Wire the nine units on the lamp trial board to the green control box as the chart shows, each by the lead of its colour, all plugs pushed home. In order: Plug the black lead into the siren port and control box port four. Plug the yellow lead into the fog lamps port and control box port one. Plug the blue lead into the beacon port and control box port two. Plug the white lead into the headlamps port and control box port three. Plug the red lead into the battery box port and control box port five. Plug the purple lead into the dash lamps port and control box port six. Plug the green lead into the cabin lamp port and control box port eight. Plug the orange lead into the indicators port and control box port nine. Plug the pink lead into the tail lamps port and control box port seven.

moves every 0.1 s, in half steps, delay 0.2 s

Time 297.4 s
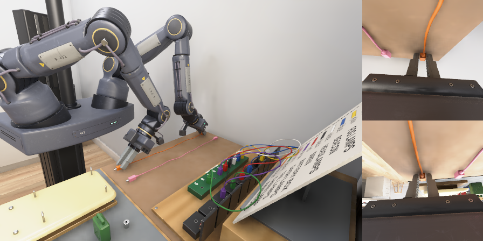C520 R455595383451571449572500431016e456490376 L536594468549571551428500569016e497477452

hold
R499500498
hold
hold
hold
R499486498502500499500 L498486496
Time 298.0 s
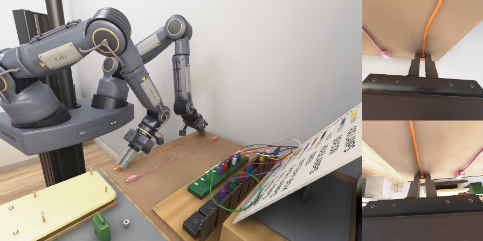C520 R455595383451571449572500431011e456490376 L536594468549571551428500569011e497477452

R501468497 L499468494498498501500
R505444497504504495500 L494442485496492505500
R511426496509508491500 L491424475490486508500
R519412489513512486500 L489410460486480512500
R526408485516514484500 L488408449483476514500
R532410483517514481500 L488410441478472514500
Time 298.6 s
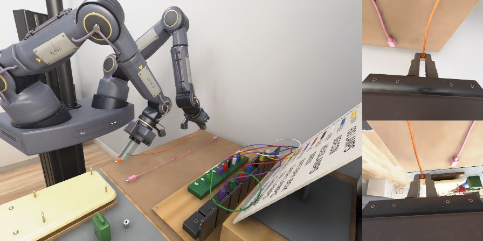C520 R457584383452574453570500429011e451481372 L536584465544574551424500565011e492467457

R532418480516514480500 L488418441476472515500
R536426478518514479500e443456451 L489426440475472514500
R538432474517516477500e446464452 L490432437475472514500
R539440472517516477500 L491440434475472512500
R541442471516514475500 L494442432472472511500
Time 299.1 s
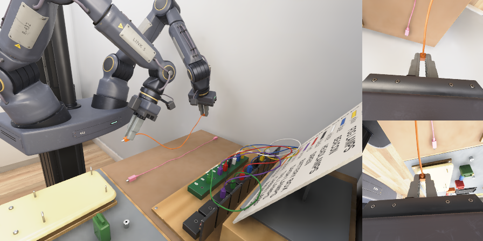C520 R465562378462588471561500420011e435464360 L533562450523587543411501546011e482456467

R543448470516514475500 L494448432471474509500
R544454469514514476500 L494454432472474507500
R548458467515514473500 L496458431472474507500
R547462465515514473500 L498462430471474505500
R549464461514514472500 L499464428470474503500
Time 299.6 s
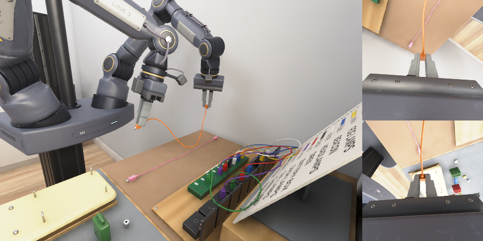C520 R477548370479597488549500413011e423458351 L532548433506597523403500523011e481454469

R549468461512512473500 L499468428469476501500
R553468459511514471500 L501470424468476500500
R553472459511514471500 L501472424468474500500
R553474459511514471500 L500474422470474499500
R555476458510512469500 L500476422469476497500
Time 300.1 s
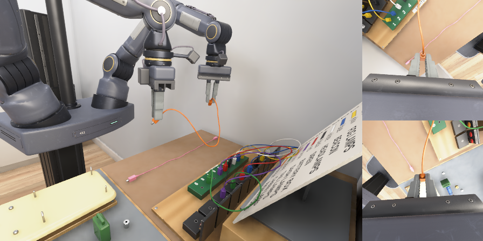C520 R490539360503600501538500408011e415456345 L532539414501600497400501500011e481454469

R555478456509512470500 L502478421469476494500
R557480455509514470500 L504480420468476492500
R557484455509514470500 L505482417468476492500
R561486453508514468500 L504484413467476491500
R564486451507514467500e504526470 L506488408469476490500
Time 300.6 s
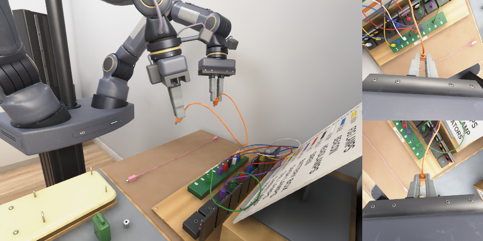C520 R505534349529595508527500404011e412458340 L533534393507595471403500477011e480454468

R566490450505512468500e509532470 L508492407471476489500
R570496445506512469500e518536474 L511496400472476486500
R575504445506512469500e526540477 L512506393472476483500
R567522452502512471500e529544477 L506522396476480486500
R556542465502510474500 L496542406479482487500
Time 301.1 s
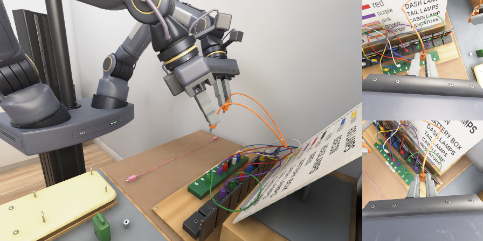C520 R522531335555583509515500401011e413464333 L535531368524583450410500456011e479455459

R523566496502508483500 L475564447485486490500
R491584525501504490500 L455584488492492493500
R468592545500502496500 L449592524495496496500
R463598545 L452598533
R468604538 L464604529
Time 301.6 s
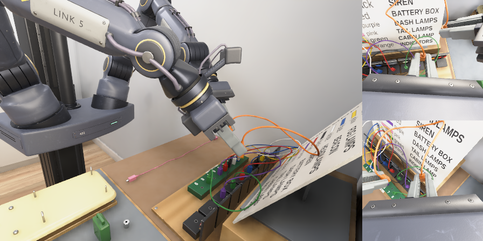C520 R532544330570571506508500400011e418473329 L531544350539571442417500444011e474458439

R478606526 L475606521
R486602519 L483602514
R491590509 L490588510
R494566506 L495566507
R497546504 L497546504
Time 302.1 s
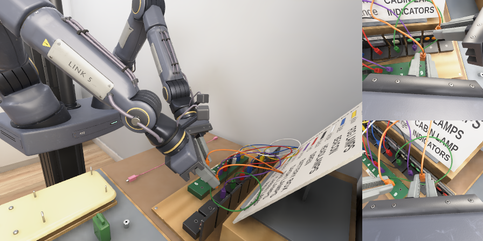C520 R526571338570571505507501400011e426477331 L523571356540571441417500444011e471465426

R499522503 L498522501
hold
hold
hold
hold
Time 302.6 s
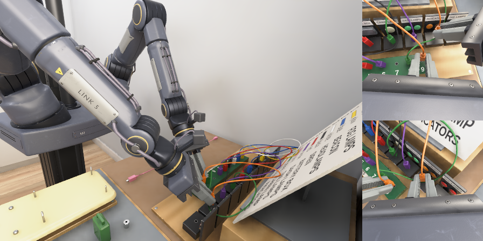C520 R525582338570571505507500400011e430483331 L522582357540571442417500444011e473472420

hold
R499498503
R500498504
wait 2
R498498501
R498496501
R498482501
R501468502
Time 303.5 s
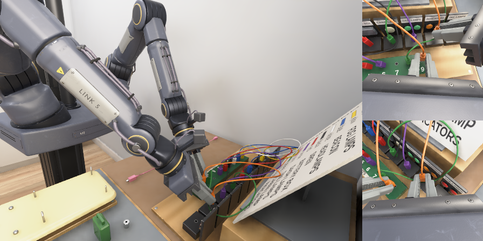C520 R526582339570571505507500400011e431483332 L522582357540571442417500444011e473472420

R506466503
R512474505
R511494503
R506516503
R501530502
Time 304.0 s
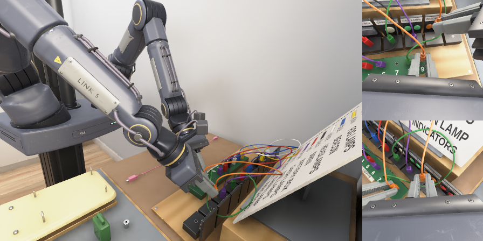C520 R527576339570571505507500400011e429480332 L522582357540571442417500444011e473472420

R498528501499500498500
R496522500
R491512500
R488504500
R486500499
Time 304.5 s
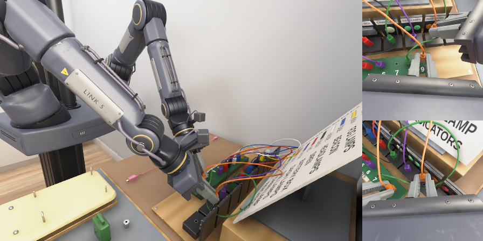C520 R528582339571571505507500400011e432484332 L522582357540571442417500444011e473472420

R488498500
hold
R499498503
hold
L499500503
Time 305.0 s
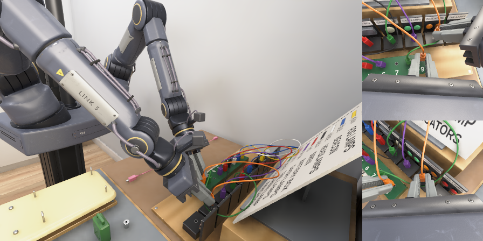C520 R525583339571571505507500400011e431483332 L522582357540571442417500444011e473472420

R498502501 L499506503
R498508501 L499514503
R498514501 L499518503
R498516501 L499518503
R496524502 L498524501
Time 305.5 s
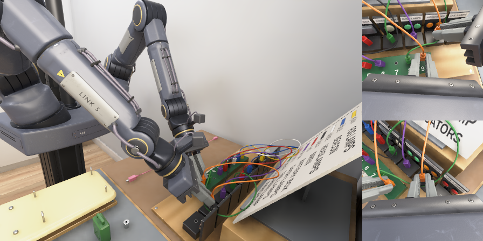C520 R525584339571571505507500400011e431484332 L522583357540571442417500444011e473473420

R496528502 L498530501
R498528501 L498528501
hold
hold
R498508501 L498510501
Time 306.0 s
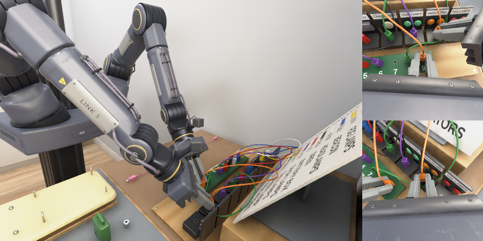C520 R526586339572569505507500400011e432487331 L523586357541569440418500443011e474476418

R498502501500500504510 L498502501504502503510
R498500501500500504505 L498500501504502503505
hold
hold
R497496504
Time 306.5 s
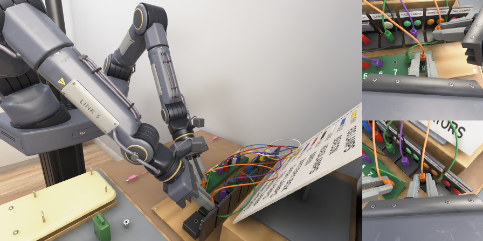C520 R526587338571570506507500400020e432487331 L523586357540570441417500444011e474476419

hold
L497498504
R494496501 L495496507
R487494501 L492494511e491494496
R479490500 L490490515e490490499
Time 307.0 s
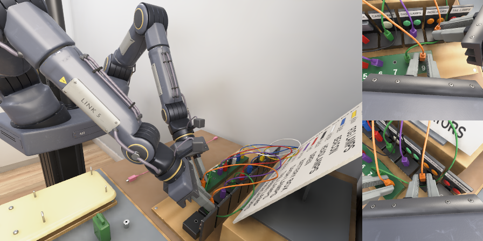C520 R526586339571571505507500400016e432486331 L522586357540571441417500444016e474475419

R477484499 L487482518e493482508
R471466502499498503500 L487466530503502501500
R466450505498496508500 L489452538507506505500
R464446513498492517500 L499450548515514510500
R467454518497488524500 L510456556521522513500
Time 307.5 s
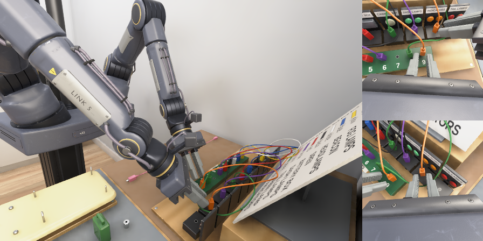C520 R521583338570571506508500400016e428481331 L520582361539571442417500445016e472470421

R470464521497486527500 L522462561526524513500
R470466521496486530500 L527462561525526512500
R471470523494486531500 L526466559526526511500
R471472523493488529500 L525470557526526511500
R469474522493486529500 L520474557528526510500
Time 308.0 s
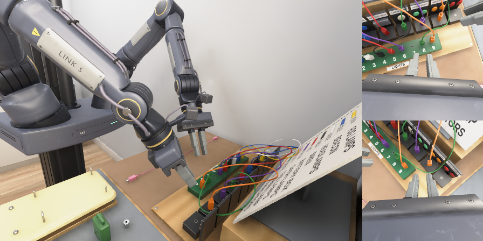C520 R512571342553584510518500402016e421472331 L523572375522584451408501460016e489465453

R470478521492486527500 L519480556528524510500
R470482521492486527500 L519484556529524507500
R470484521492488527500 L520486557529524507500
R470488521492488527500 L518488557528524505500
R469490519489486526500 L519490558529524502500
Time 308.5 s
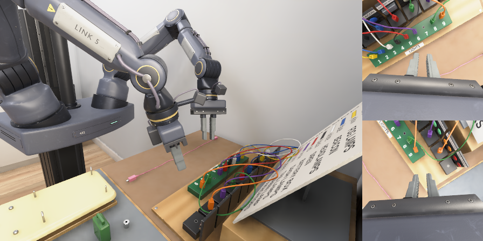C520 R505565348529595509530500404016e422467336 L529565390506595470402501482016e495469468

R468494520488486527500 L520494560530526501500
R468496520488486527500e525506520 L519496558530526500500
R466500521488486527500 L519500558529526498500
R466504521488488527500 L519502558530524497500
R466506521487488526500 L518504561529524495500
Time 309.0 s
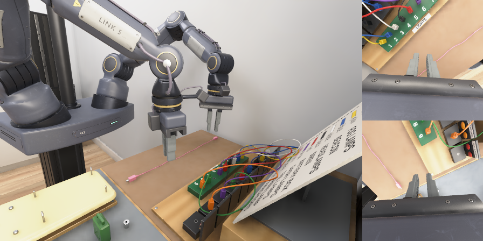C520 R497563353505600502541500409016e426466342 L535563405500600495400500505016e496471467

R463508520487486526500 L518506561528524493500
R463510520484486525500 L516510562530524492500
R463512520484486525500 L517512559529526491500
R463516520484486525500 L518516561527526492500
R463518520484486525500 L517518564528526489500
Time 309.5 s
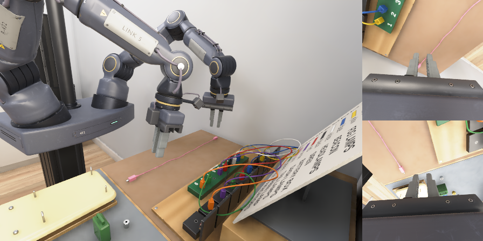C520 R489565358482598489552500414016e433468349 L540565420506598520404500527016e496471465

R463522520483486523500 L516522562527524487500
R463526520482488521500 L514522558526524485500
R463530520480488522500 L515528560526524485500e504508495
R463532520480486522500 L516532562525526484500
R465538519482486521500 L516540562524524485500
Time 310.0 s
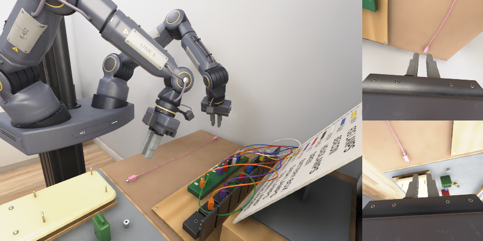C520 R480571364464589472562500421016e441471359 L545571436522589540412500548016e495470463

R463548520482488521500 L516544558523524483500
R468556517483490519500 L514554550519522485500
R475558514486490512500 L508558539516518487500
R484550509490494508500 L503550526509510491500
R490538503 L501534511504504495500
